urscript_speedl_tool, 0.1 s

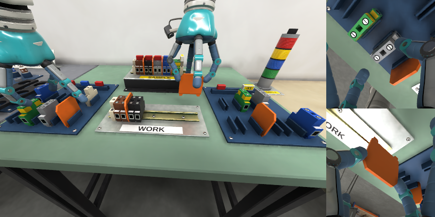R 69 108 278, -2 97 -23, 100 0 -8, 51, tips 0 -31 123, 76 0 122, 0 34 123, -76 0 122. L -276 129 236, -24 97 1, 7 1 100, 49, tips 0 32 123, 92 0 112, 0 -31 123, -96 0 109. Base. Head 7 36. Camera 208, 0 59 81, 100 0 0

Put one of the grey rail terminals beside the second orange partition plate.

speedl(in_tool([-0.036, -0.073, 0.026, 0.37, 0.00, 1.60]), a=5) # right
rq_move(181) # right
set_thumb([0.000, 0.000, 0.000]) # right
set_index([0.000, 0.000, 0.000]) # right
set_middle([0.000, 0.000, 0.000]) # right
set_ring([0.000, 0.000, 0.000]) # right
speedl(in_tool([0.000, 0.000, 0.000, 0.00, 0.00, 0.00]), a=5) # left
rq_move(155) # left
set_thumb([0.000, 0.000, 0.000]) # left
set_index([0.012, 0.000, -0.008]) # left
set_middle([0.000, 0.000, 0.000]) # left
set_ring([0.000, 0.000, 0.000]) # left
set_base([0.000, 0.000, 0.00])
set_head([0.00, 0.00])
